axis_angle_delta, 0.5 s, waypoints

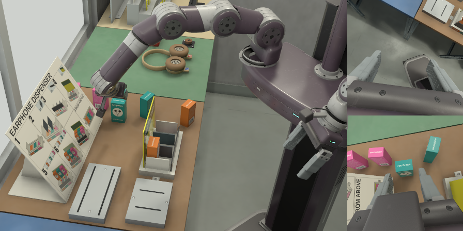R 430 -488 980, -48 -49 -72, -71 70 0, 56. L 328 204 1164, 38 -21 -90, -48 -88 0, 94. Base. Camera 1106 651 1958, -50 -60 -63, -79 61 5

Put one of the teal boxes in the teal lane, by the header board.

right position: 0.0 -1.6 -2.4; rotation: -0.13 -0.10 -0.99 2.5
left position: 0.0 0.0 0.0
base: 0.0 0.0 0.0
